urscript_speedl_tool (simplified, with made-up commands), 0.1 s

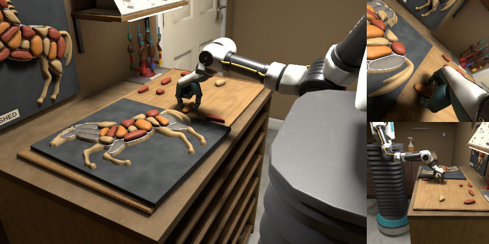R 12 443 937, 0 100 0, -87 0 50, 20, tips 15 22 124, 15 72 125, 7 43 74, -9 40 66, -22 39 60. Base. Camera 471, -1 47 88, 100 1 0

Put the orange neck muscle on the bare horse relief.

speedl(in_tool([0.000, 0.000, 0.000, 0.00, 0.00, 0.00]), a=5)
rq_move(216)
set_thumb([0.000, -0.040, 0.000])
set_index([0.000, 0.030, 0.000])
set_middle([0.000, 0.000, 0.000])
set_ring([0.000, 0.000, 0.000])
set_little([0.000, 0.000, 0.000])
set_base([0.000, 0.000, 0.00])
